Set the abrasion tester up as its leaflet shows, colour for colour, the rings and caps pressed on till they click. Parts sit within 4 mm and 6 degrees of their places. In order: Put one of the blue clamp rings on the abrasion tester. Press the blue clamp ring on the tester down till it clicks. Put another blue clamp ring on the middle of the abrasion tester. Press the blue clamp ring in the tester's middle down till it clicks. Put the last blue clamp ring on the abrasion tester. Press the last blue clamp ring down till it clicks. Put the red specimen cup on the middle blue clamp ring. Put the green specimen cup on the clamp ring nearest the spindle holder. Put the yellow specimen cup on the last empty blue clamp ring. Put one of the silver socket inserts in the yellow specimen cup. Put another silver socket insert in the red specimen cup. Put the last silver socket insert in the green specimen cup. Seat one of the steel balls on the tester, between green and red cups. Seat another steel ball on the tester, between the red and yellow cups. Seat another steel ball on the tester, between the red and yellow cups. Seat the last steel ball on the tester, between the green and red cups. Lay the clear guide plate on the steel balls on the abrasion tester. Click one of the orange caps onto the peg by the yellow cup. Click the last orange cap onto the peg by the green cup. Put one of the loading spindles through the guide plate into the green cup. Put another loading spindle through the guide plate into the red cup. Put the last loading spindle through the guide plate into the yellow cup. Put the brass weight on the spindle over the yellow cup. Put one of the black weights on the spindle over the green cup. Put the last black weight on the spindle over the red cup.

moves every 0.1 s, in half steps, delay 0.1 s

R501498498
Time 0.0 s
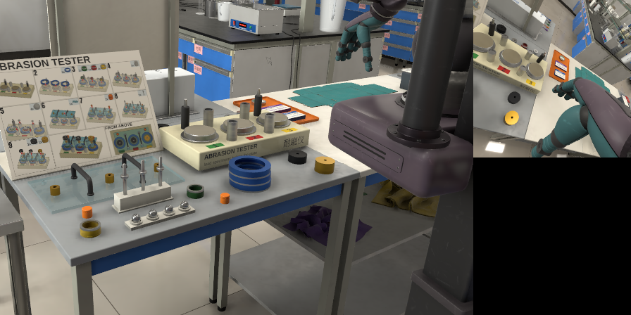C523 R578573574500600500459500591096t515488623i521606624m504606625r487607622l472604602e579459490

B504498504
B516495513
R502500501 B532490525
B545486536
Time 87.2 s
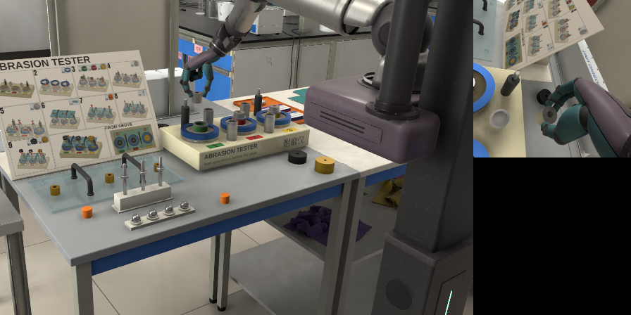C523 R478614634500600500400500495024t515526624i524565625m506565625r490541557l478541552e517525560

R517458390498448499500
R516468387498448499500
R517478385498448499500
R517492385498448499500e478474445
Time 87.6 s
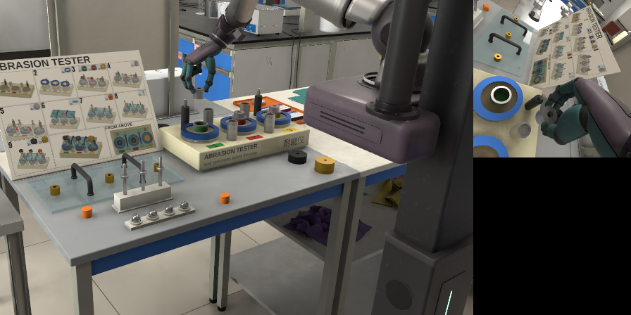C523 R480607618500600500405500468024t515526624i524565625m506565625r490542556l478542551e514516552

R516514396498450499500
R515538410498452499500
R512554438498458499500
R508558462498466499500
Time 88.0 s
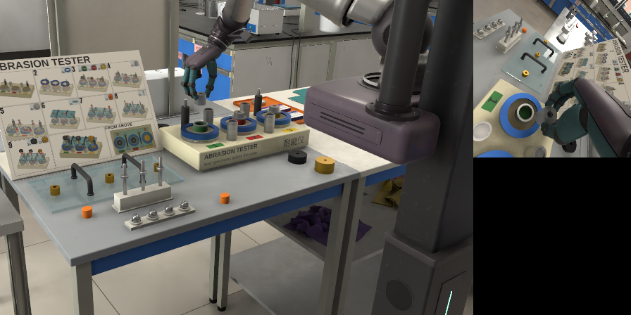C523 R482609600500600500419500441024t515526624i524565625m506565625r490542556l478542551e510514544

R506542481500478500500
R504524491500488500500
hold
hold
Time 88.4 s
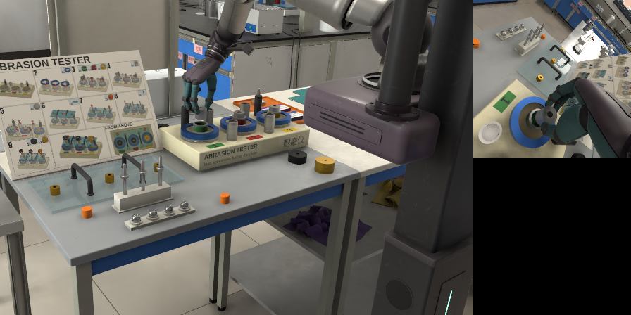C523 R482615597500600500427500432024t515526624i524565625m506565625r490542556l478542551e509517544

R503500499
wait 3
R504500500
R504506500498500499500
R504510502
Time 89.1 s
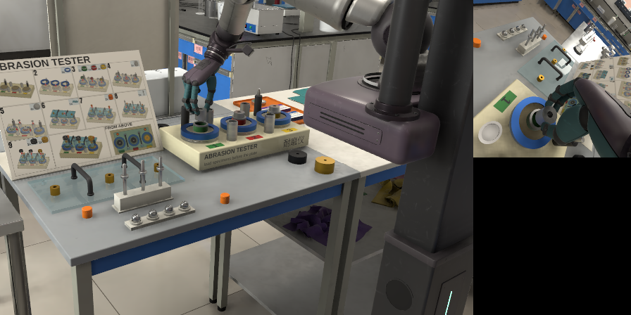C523 R482616596500600500427500432024t515526624i524565625m506565625r490542556l478542551e509518544

R504512502
R504512502
R504514500
R503514499
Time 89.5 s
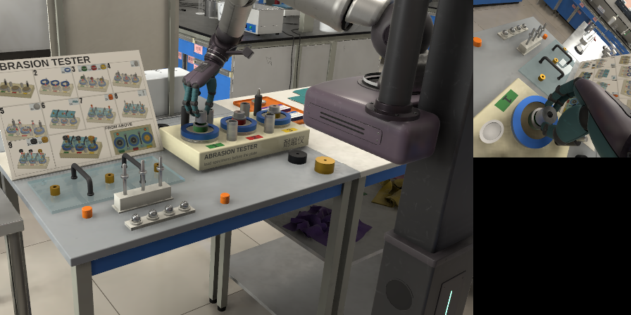C523 R482618597501600499427500432024t515526624i524565625m506565625r490542556l478542551e509519546

R503514499
R501514498
R501514498
R501514498
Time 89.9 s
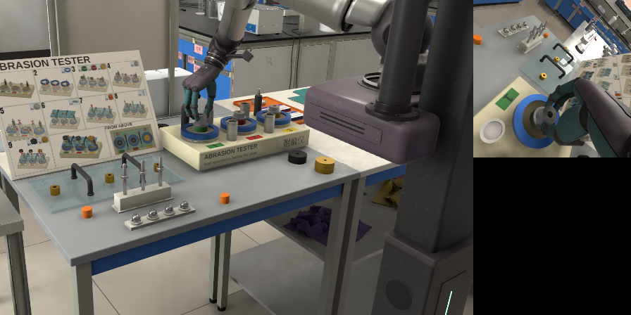C523 R482620597501600499427500432024t515526624i524565625m506565625r490542556l478542551e509521546

R501514498
R503510499
hold
hold
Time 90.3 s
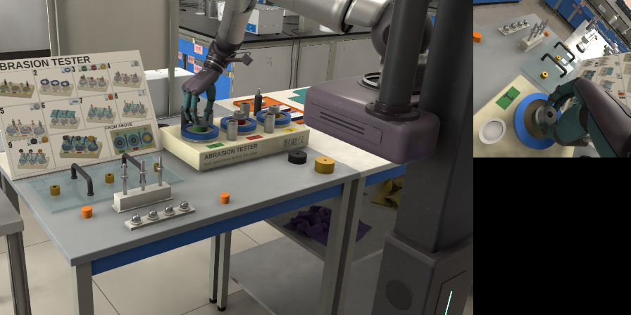C523 R482623596501600499427500432024t515526624i524565625m506565625r490542556l478542551e508522546

hold
R503500499t502511498i499495499m500495499r500501500
R503502499t501504500i500498500m500498500
Rt500499500i500501500m500501500r500499500
R503498499t500497500i500503500m500504500r500499500
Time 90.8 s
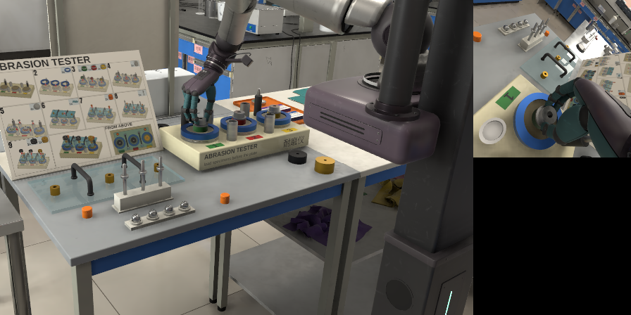C523 R482623596501600499427500432025t515526625i524566625m506565625r490542556l478542551e508522547

R501482498500498500500t500496500i500505500m500506500
R501462494500494500500t500494499i500508500m500510500r500500503l500498504
R496448470500484500500t500496500i500506500r500499504l500499503
R489446439500472500500t500498500m500503500r500499507l501498506
